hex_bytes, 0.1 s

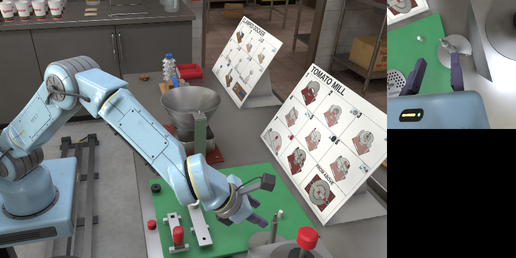R 144 541 504, 75 66 9, 13 -1 -99, 47. Base. Camera 660, 0 53 85, 100 0 0

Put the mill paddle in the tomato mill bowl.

80280481780C7FE7E35A9800800800
